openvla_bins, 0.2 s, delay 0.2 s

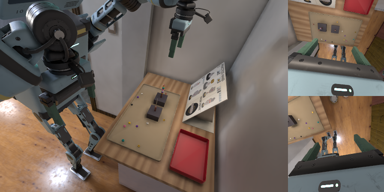R -188 27 407, -9 74 67, -45 57 -69, 110. L 136 -199 623, -9 74 66, -45 56 -69, 110. Base. Camera 710, 9 -74 -66

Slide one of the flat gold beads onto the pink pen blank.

128 128 128 128 128 128 255 128 128 128 128 128 128 255 136 106 127
